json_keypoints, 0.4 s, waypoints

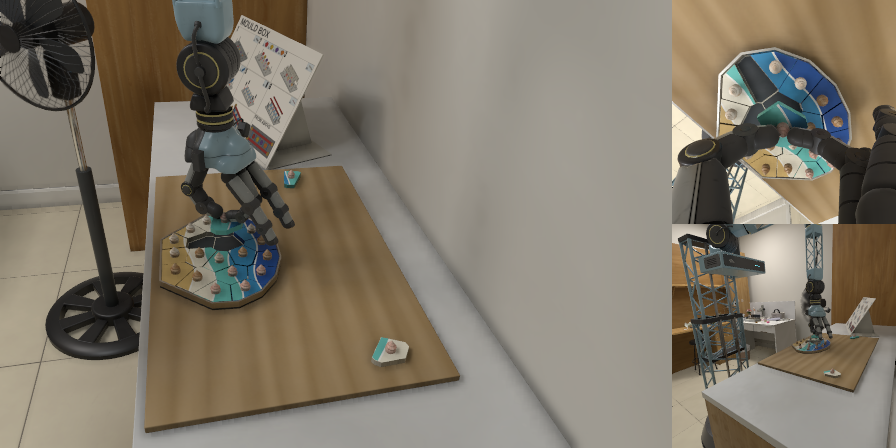R 549 196 80, 3 -4 -100, 75 -66 5, 8, tips 0 -18 158, 30 112 167, 0 14 160, -30 111 168. Base. Camera 441 -645 615, 30 78 -54, 94 -32 6
{"arm": {"points": [546.0, 201.6, 199.7, 539.0, 205.7, 79.2, 560.0, 187.1, 80.6], "thumb": [0.0, -17.6, 157.5], "index": [30.3, 111.5, 167.3], "middle": [0.0, 13.8, 159.6], "ring": [-30.3, 110.6, 167.8]}, "base": [0.0, 0.0, 0.000]}

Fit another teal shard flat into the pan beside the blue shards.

{"arm": {"points": [546.2, 202.8, 175.7, 540.7, 206.7, 55.2, 559.5, 190.0, 56.5], "thumb": [0.0, -17.7, 157.7], "index": [30.3, 111.4, 167.4], "middle": [0.0, 12.1, 159.0], "ring": [-30.3, 110.6, 167.9]}, "base": [0.4, 0.0, 0.000]}
